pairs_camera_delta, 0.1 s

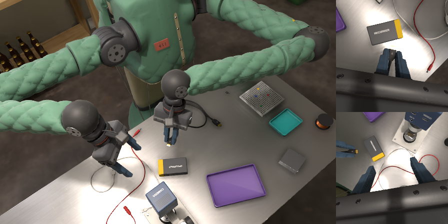R -103 138 814, 52 59 61, -23 79 -57, 76. L 8 90 936, -7 81 59, -92 -28 28, 15. Camera 931, -9 -55 -83

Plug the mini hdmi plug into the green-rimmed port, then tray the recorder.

R: position x=+25 y=+8 z=+48 rotation rx=+1.7 ry=-6.5 rz=-6.1 | L: position x=+52 y=-8 z=-19 rotation rx=-0.7 ry=-4.9 rz=-7.5 grip=-15
